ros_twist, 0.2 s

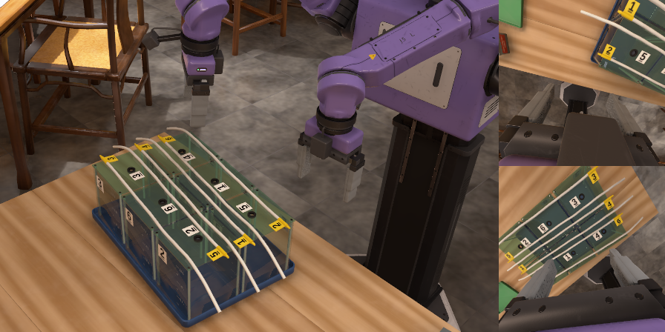R 601 -216 309, 2 -8 -100, -61 -79 5, 94. L 533 61 236, 0 0 -100, 0 -100 0, 94. Camera 1385 564 966, -63 -51 -59, -66 75 5

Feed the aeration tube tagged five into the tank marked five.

right_twist: {linear: {x: 0.052, y: 0.002, z: -0.021}, angular: {x: -0.02, y: 0.12, z: 1.54}}
right_gripper: {position: 0.094}
left_twist: {linear: {x: 0.000, y: 0.000, z: 0.000}, angular: {x: 0.00, y: 0.00, z: 0.00}}
left_gripper: {position: 0.094}
